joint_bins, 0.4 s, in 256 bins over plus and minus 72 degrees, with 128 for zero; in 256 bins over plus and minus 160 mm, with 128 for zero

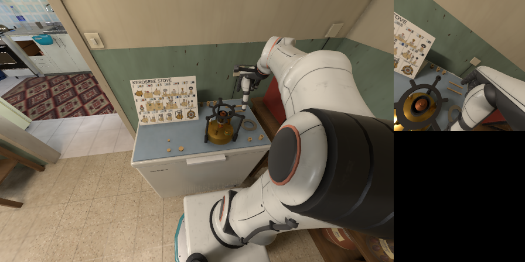R joints 25 -8 108 -1 51 -34, 561 -169 291, 0 0 -100, 98 -18 0, 99, tips 21 -15 175, 22 147 177, 8 63 115, -14 57 94, -31 55 84. Torso joints 495. Base. Head -8 50. Camera 17 145 708, 64 -9 -77, -14 -99 0

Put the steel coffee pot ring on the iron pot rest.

128 128 128 128 128 128 176 128 134 130 128 121 130 128 128 126 128 128 128 128 128 128 128 128 128 128 128 128
